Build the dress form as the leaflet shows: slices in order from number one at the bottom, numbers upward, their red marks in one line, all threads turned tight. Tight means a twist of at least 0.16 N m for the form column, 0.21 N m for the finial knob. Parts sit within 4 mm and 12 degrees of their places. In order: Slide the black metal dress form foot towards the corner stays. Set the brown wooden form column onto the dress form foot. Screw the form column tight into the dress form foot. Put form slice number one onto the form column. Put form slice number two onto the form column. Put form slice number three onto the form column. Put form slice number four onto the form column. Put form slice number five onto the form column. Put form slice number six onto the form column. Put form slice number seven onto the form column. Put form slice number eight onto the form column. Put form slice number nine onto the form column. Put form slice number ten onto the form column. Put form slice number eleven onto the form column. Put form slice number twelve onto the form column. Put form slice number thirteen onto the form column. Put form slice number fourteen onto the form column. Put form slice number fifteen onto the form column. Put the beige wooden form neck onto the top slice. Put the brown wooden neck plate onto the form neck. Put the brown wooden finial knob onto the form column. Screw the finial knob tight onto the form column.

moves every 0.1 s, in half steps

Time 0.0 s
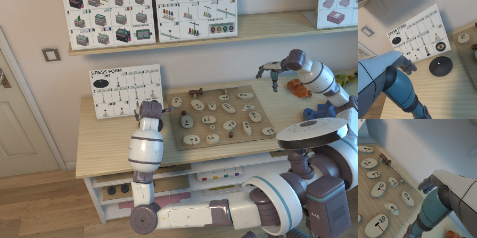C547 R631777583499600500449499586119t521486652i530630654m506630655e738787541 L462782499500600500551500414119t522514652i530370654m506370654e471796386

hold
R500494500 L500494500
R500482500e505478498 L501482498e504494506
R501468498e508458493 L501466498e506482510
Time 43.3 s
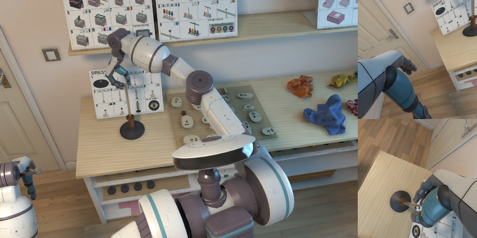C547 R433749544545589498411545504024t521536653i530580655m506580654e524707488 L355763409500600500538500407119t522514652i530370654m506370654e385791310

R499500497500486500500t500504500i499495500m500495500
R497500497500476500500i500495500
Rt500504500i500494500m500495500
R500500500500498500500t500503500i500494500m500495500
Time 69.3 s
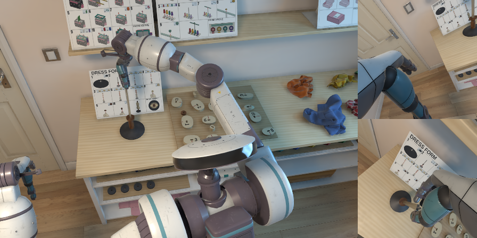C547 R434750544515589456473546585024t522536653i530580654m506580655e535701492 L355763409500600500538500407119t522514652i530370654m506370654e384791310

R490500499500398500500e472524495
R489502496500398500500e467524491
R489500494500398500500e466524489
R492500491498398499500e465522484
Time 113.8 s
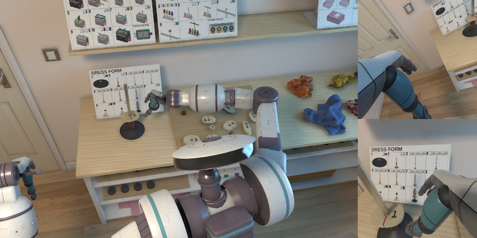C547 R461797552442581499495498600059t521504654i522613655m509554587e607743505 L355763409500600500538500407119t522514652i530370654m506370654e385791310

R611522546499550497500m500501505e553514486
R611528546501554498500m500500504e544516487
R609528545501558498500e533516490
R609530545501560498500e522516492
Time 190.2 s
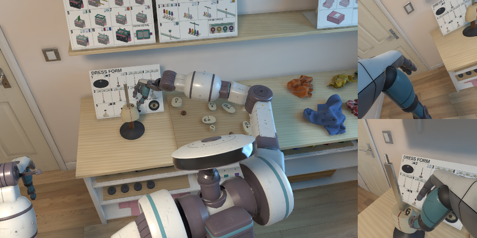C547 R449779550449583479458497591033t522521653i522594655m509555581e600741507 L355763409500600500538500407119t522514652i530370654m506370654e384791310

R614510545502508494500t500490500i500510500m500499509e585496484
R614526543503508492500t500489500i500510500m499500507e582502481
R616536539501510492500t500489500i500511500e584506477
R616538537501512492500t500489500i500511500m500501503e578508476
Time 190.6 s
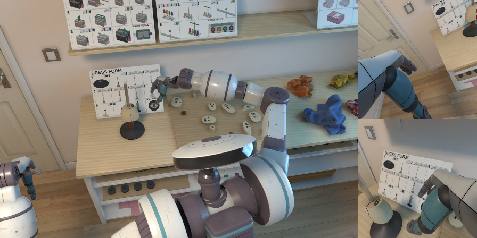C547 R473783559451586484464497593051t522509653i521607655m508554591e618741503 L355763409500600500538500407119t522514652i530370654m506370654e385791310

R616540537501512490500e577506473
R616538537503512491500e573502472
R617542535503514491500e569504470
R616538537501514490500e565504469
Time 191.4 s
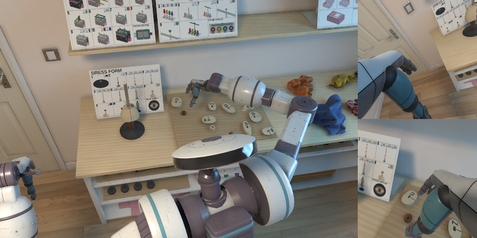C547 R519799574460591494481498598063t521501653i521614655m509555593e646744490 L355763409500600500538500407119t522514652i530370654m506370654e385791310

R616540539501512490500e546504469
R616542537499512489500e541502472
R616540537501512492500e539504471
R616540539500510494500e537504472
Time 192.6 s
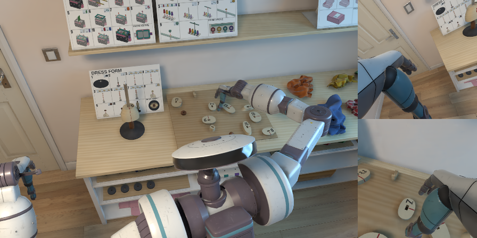C547 R564822589469595499495499600063t521501653i521614655m509555593e660748479 L355763409500600500538500407119t522514652i530370654m506370654e384791310

hold
R484518505500498500500t500503500i500499500
R468534508t500505500i500497500
R466540508500498500500
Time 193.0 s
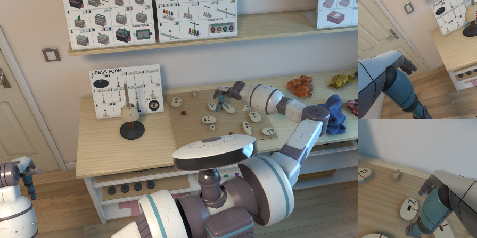C547 R561825590469595499494499600060t522504653i521613655m509555593e657749481 L355763409500600500538500407119t522514652i530370654m506370654e384791310

R475534506t500504500i500497500e478508516
R487524502t500504500i500497500
R494512500t500504500
Rt500504500i500497500
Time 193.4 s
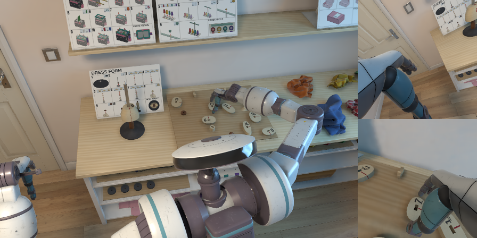C547 R557830591469595499494499600054t522508653i522610655m509555593e654751484 L355763409500600500538500407119t522514652i530370654m506370654e384791310

R500502500t500504500i500497500
Rt500504500
Rt500504500i500497500
Rt500504500i500497500
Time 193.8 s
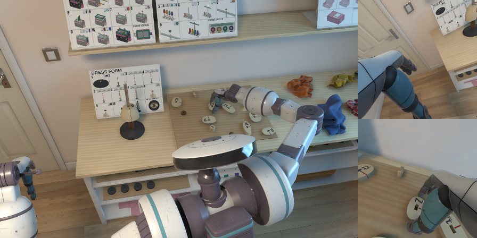C547 R557831591469595499494499600047t522513653i522606655m509555593e654751484 L355763409500600500538500407119t522514652i530370654m506370654e384791310

Rt500504500i500497500
Rt500504500i500497500
Ri500496500
Rt500502500i500498500
Rt500507499i501493499m500500497
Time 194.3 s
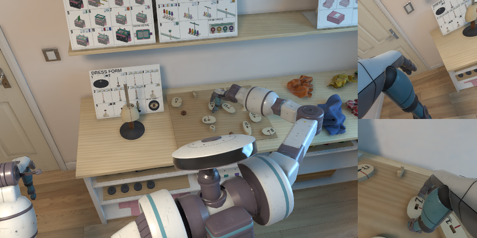C547 R557831591469595499494499600043t522516653i521603655m509555593e654751484 L355763409500600500538500407119t522514652i530370654m506370654e384791310

Rt500513499i501488499m500499496
Ri501487499
Rt501515498i501485499m500500496
Rm500500496
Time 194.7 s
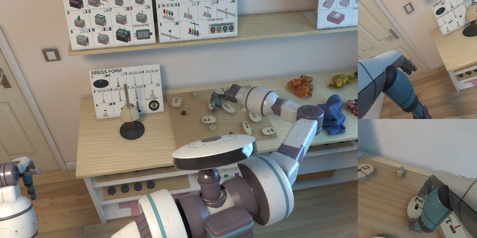C547 R557831591469595499494499600040t521517653i521602654m509554587e654751484 L355763409500600500538500407119t522514652i530370654m506370654e384791310

Rm500500496
Rm500500496
hold
R500500500500502500500m500500496
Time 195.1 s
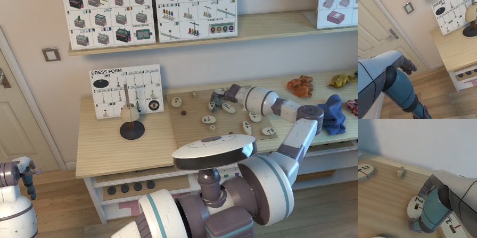C547 R557831591469595499494499600040t522517653i521602654m509554583e654751484 L355763409500600500538500407119t522514652i530370654m506370654e384791310

R499500497500516500500
R499498496500534500500m500501497
R497498495500546500500
R497498495501552498500
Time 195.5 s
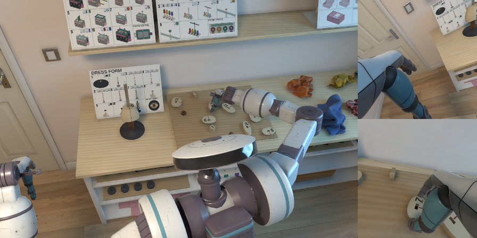C547 R557831590469595505514499599041t522518653i521602654m509555580e653752484 L355763409500600500538500407119t522514652i530370654m506370654e384791310

R497500495501552498500e475506517
R497500495501552498500
R497500497501550498500
R497502497501544498500
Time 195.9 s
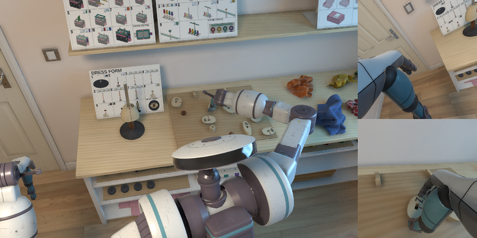C547 R557831590474595517553499585041t522518653i521602654m509555579e648755487 L355763409500600500538500407119t522514652i530370654m506370654e384791310

R498502499501526498500
hold
hold
R501500498
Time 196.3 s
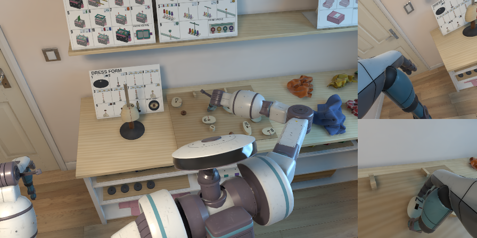C547 R557831590476595519559499581041t522518653i521602654m509555579e645756489 L355763409500600500538500407119t522514652i530370654m506370654e384791310

Rt500511499i501489499
Rt500504500i500496500
R500502500t500499500i500501500
R500500500
R500494500t500499500i500501500
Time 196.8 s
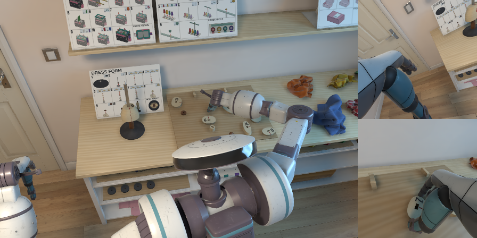C547 R557831589476595519559499581043t521516653i521604654m509555579e645756489 L355763409500600500538500407119t522514652i530370654m506370654e384791310

R503472499
R506452496t500497500i500503500e512476496
R516436489t500491500i500507500m500499504e522468491
R525436483t500490500i500508500m500500507e530468485
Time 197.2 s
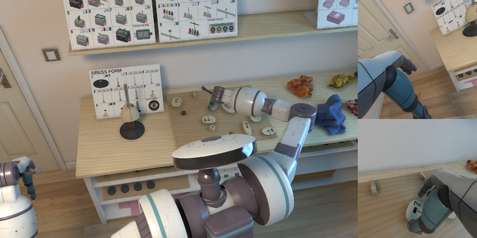C547 R558824589476595519559499581046t521514653i521606654m509555579e648752488 L355763409500600500538500407119t522514652i530370654m506370654e385791310

R522460486t500493500i500504500m500500507e523484487
Ri501500500m500500508
Ri500498500m500500506
Rm500500505
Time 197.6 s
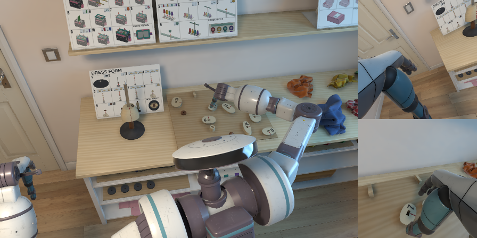C547 R561817586476595519559499581057t521505653i521611654m509554589e651750486 L355763409500600500538500407119t522514652i530370654m506370654e385791310

R498500499
hold
R501498498t500501500
R501498498
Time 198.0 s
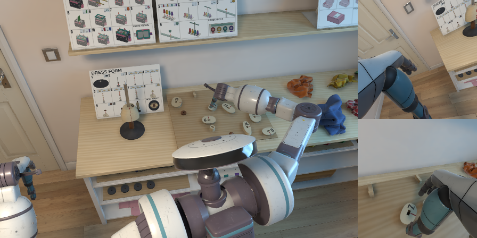C547 R561817586476595519559499581057t521505653i521610654m509555593e651750486 L355763409500600500538500407119t522514652i530370654m506370654e385791310

hold
hold
hold
R503504503503472505500t500504500i500496500
R506506508504442512500t500503500i501497500
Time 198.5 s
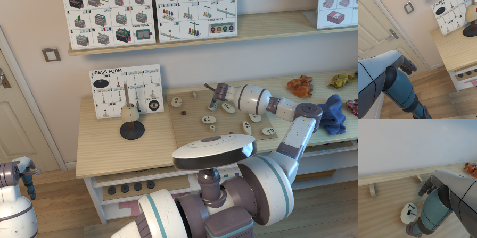C547 R560817586474595518553499585055t522507653i521609654m509555593e653750485 L355763409500600500538500407119t522514652i530370654m506370654e385791310

R511506510503426516500t500508500i501493500m500500498
R509502510502426518500t500502500i500498500m499500500e542482468
R508502509503438516500t500504500i500495500e529478478
R505500510502452513500t500499500i500501500m500500501
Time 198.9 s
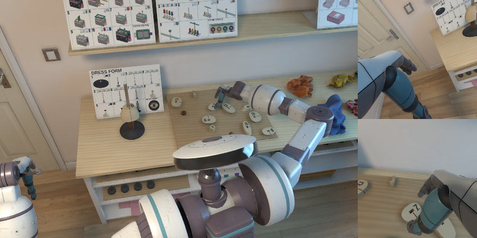C547 R561818588460591502506500600047t522512653i521604654m508554592e661747478 L356763409500600500538500407119t522514652i530370654m506370654e385791310

R504502508501458511500i500501500
R506500508501458511500
R506500508498460512500
R505502510496460511500e482536511
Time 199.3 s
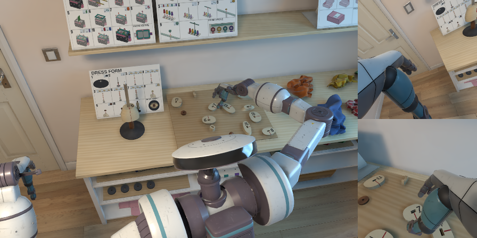C547 R562818588455589491479499598048t522511653i522605654m509555592e660749479 L355763409500600500538500407119t522514652i530370654m506370654e385791310

R501504509497460509500e475550513
R501504511497452509500e454568523
R500504513494444511500e428568539
R502512520492446512500
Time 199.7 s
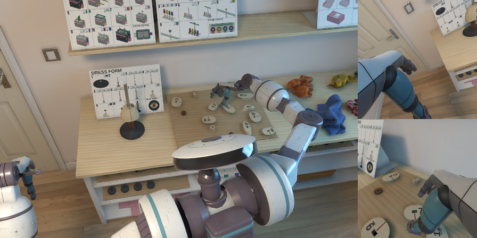C547 R562819590456585471444499583048t522511653i521605654m509555592e651761484 L355763409500600500538500407119t522514652i530370654m506370654e385791310

R506520534493458508500
R506518532496474505500
hold
R501500503
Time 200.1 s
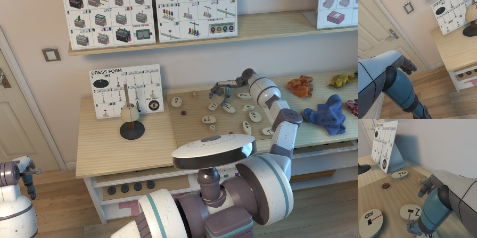C547 R563822595459582460428498569048t522511653i521605654m509555592e634766492 L355763409500600500538500407119t522514652i530370654m506370654e384791310

hold
R502500501
R492510497t500504500i500496500
R481526487t500506500i500494500
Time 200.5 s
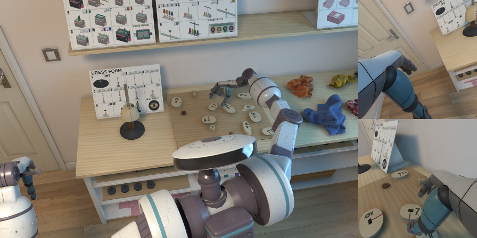C547 R563822594459582460428498570048t522512653i521604654m509555592e635766492 L355763409500600500538500407119t522514652i530370654m506370654e384791310

R477536482
R480536483498502499500t500505500i500495500
R487528489t500504500i500495500
R494520494t500504500i500495500
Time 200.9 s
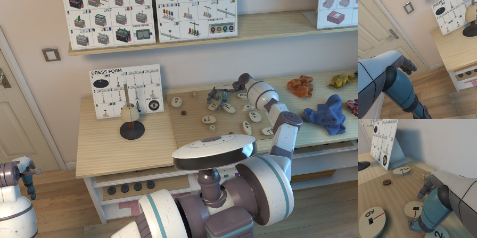C547 R559829591459582460429499570037t522518653i522597654m509555592e635770491 L355763409500600500538500407119t522514652i530370654m506370654e384791310

R496512499t499504500i500495500
Ri500495500
R500500500t500504500i501495500
Rt500504500i500496500
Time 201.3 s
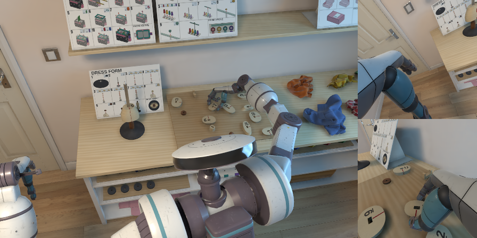C547 R558831591459582460429499570031t521522653i522592655m509555592e635770491 L355763409500600500538500407119t522514652i530370654m506370654e384791310

Rt501500500i500501500
Rt500504499i500495499m500500499
Rt501510498i501490498m500500496
Rt501514498i502486498
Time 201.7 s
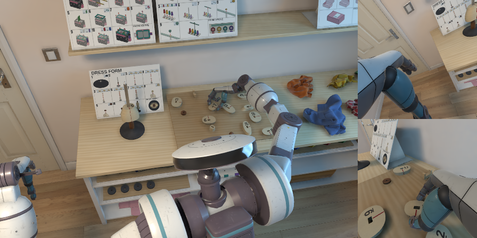C547 R559830591459582460429499570029t521523653i522590654m509555591e635770491 L355763409500600500538500407119t522514652i530370654m506370654e384791310

Rm500500496
Rt501514498i502486498m500500496
Rm500500496
Rm500500496
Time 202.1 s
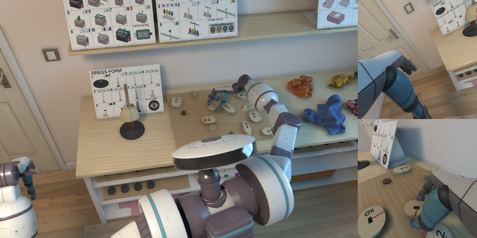C547 R559830591459582460429499570028t521524653i522589655m509555586e635770491 L355763409500600500538500407119t522514652i530370654m506370654e384791310

Rm500500496
R499502502
Rm500500496
hold
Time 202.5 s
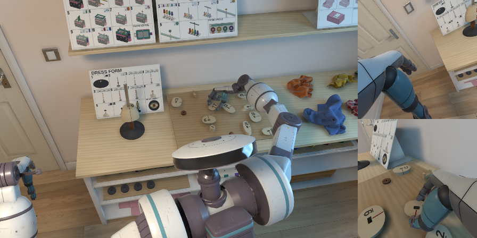C547 R559831591459582460429499570028t522524653i522589655m509555581e635770491 L355763409500600500538500407119t522514652i530370654m506370654e384791310

R500500500
hold
R500494500
R498464499e513478500
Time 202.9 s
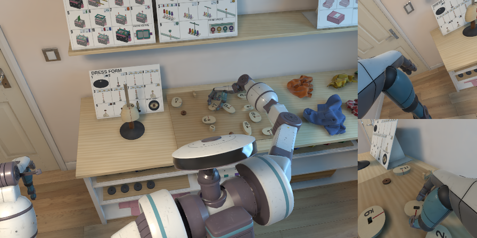C547 R558830591459582460429499570028t522524653i522589655m509555579e635770491 L355763409500600500538500407119t522514652i530370654m506370654e384791310

R494430498500502500500e524462498
R478406490500504500500e532458492
R455404478500508500500e535460491
R431412468500510500500e533464490
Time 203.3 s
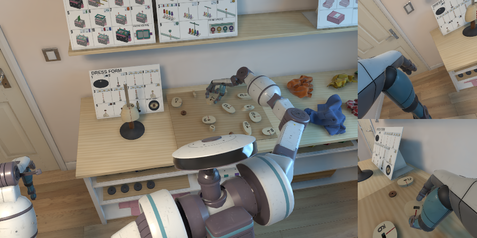C547 R554813589458582461431499573028t522524653i522589655m509555579e641762490 L355763409500600500538500407119t522514652i530370654m506370654e385791310

R414420461500512500500e528464491
R405426455500514500500e521468494
R405424455499514502500e510466501
R405426455499516502500e506464502
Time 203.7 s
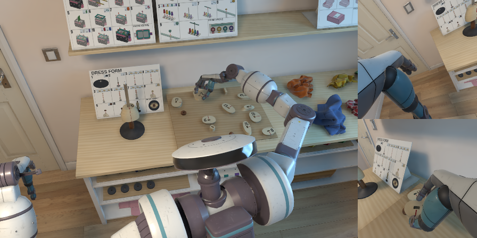C547 R532795579454582466440500580028t522524653i522589655m509555579e645755489 L355763409500600500538500407119t522514652i530370654m506370654e384791310

R405426457502516501500e497462508
R405426455502518501500e490462511
R405426455499518502500e482462515
R403424455499518502500e478460516
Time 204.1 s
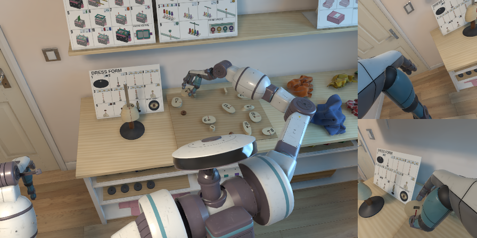C547 R515781571451582471449499586028t522524653i522589655m509555579e643747491 L355763409500600500538500407119t522514652i530370654m506370654e384791310

R405426455500518500500e468460521
R405424457500518500500e461458523
R403426455500518500500e451460526
R403426455500518500500e445460526
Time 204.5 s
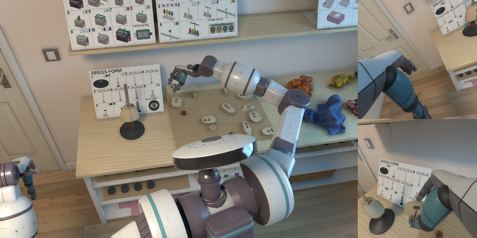C547 R492764561447582479462500593028t522524653i522589655m509555579e635738496 L355763409500600500538500407119t522514652i530370654m506370654e384791310

R405424455500516500500e436456527
R405424457500516500500e430456527
R405426455500514500500e421456526
R403426455502512501500e418456523
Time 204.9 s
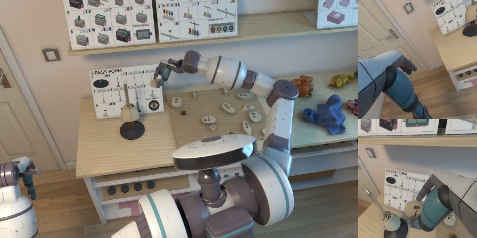C547 R472748552445582484472500596028t522524653i522589655m509555579e621729501 L355763409500600500538500407119t522514652i530370654m506370654e384791310

R407426458502512501500e418452519
R418438462500510500500e419456515
R434448469500506500500e435460510
R463470483500504500500e463478504
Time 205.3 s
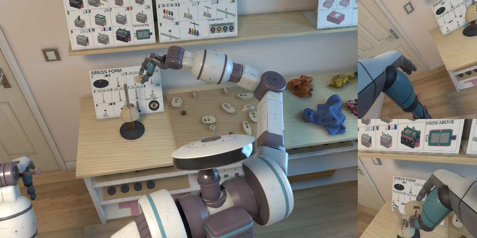C547 R457737545444582487478500598028t522524653i522589655m509555579e605720505 L355763409500600500538500407119t522514652i530370654m506370654e384791310

R489490494
hold
R502500501
R494500500
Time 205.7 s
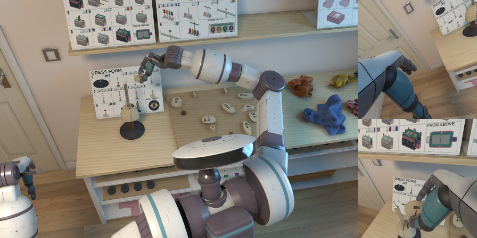C547 R456736544444582488479500598028t522524653i522589655m509555579e603719505 L356763409500600500538500407119t522514652i530370654m506370654e384791310

R467500497
R441502495
R423504495502498501500e430492508
R422504495
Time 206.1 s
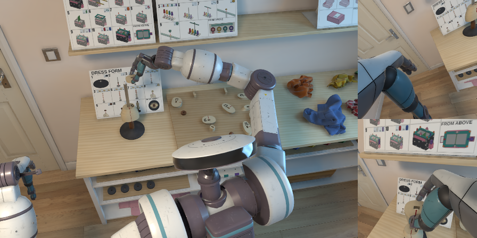C547 R445736544444582488478500598028t522524653i522589655m509555579e594719506 L355763409500600500538500407119t522514652i530370654m506370654e384791310

R438504496502500501500
R457508496
R477514499
R490522499
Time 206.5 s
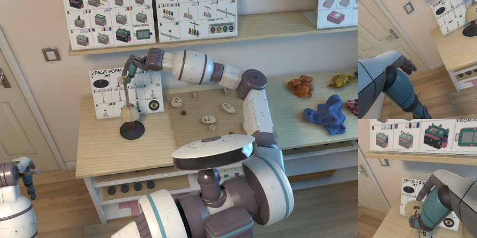C547 R435738543444582488478499598028t522524653i522589655m509555579e584719506 L355763409500600500538500407119t522514652i530370654m506370654e384791310

R498528499
R498530499e504510501
R500528500
R500530500
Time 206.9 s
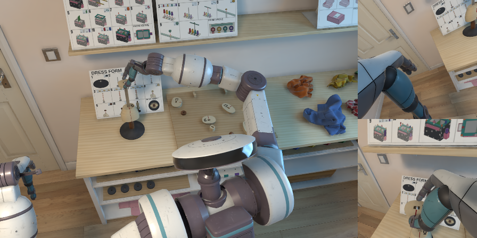C547 R435744543444582488478499598028t522524653i522589655m509555579e584721507 L355763409500600500538500407119t522514652i530370654m506370654e385791310

R500550500
R500576500e505536504
R500600500e505542504
R500612500e509554503
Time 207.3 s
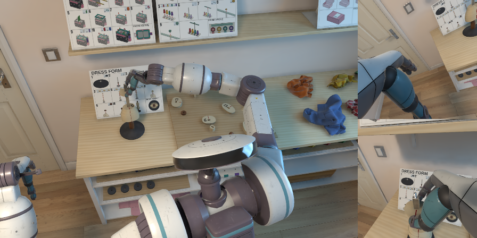C547 R435761543444582488478499598028t521524653i522589655m509555579e586728508 L355763409500600500538500407119t522514652i530370654m506370654e385791310

R501616498e508562503
R501612498e504560501
R500582500e504542499
R500554500
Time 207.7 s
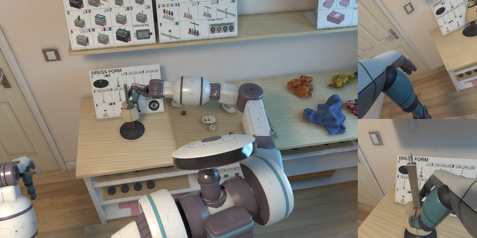C547 R435781543444582488478499598028t521524653i522589655m509555579e586740508 L355763409500600500538500407119t522514652i530370654m506370654e384791310

R500522500
hold
Rt499514498m500501499
hold
R500504500t499510499i501489498
Rt500503500i500496500m500500501
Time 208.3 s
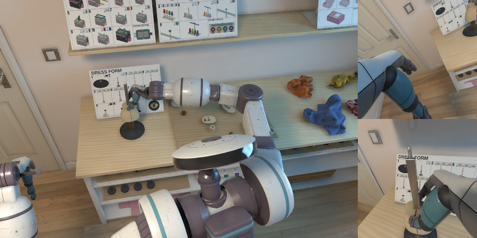C547 R435783543444582488478499598028t522524653i522589655m509556578e587741508 L355763409500600500538500407119t522514652i530370654m506370654e385791310

R500506500t501500500i500501500m500499501
R500504500t500499500
R504498501i500501500
R521474505t500499500
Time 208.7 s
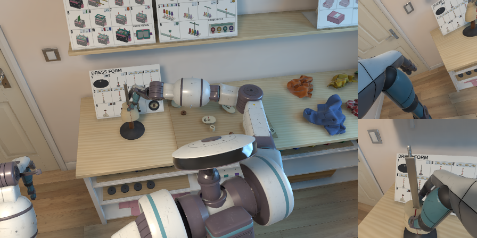C547 R435783543444582488478499598031t522522653i522591655m509555579e587742508 L355763409500600500538500407119t522514652i530370654m506370654e384791310

R547454510t500497500i500503500
R581452517t500494500i500508500m500499504e576472494
R606470519t500491500i500510500m500500507e599478489
R621488516t499490500i499511500m500500507e614492481
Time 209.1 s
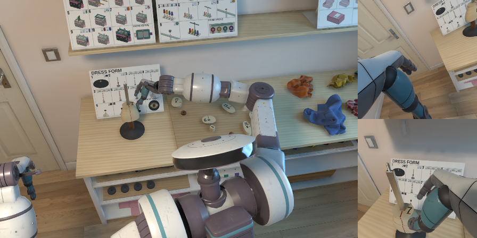C547 R447775545444582489479499598037t522518653i522596655m509554582e601737506 L355763409500600500538500407119t522514652i530370654m506370654e385791310

R626508507t499491500i499509500m500500508e618504474
R628514501t500495500m500500506e621506467
R628526497t500498500m500500505e616510461
R628528495e615510454
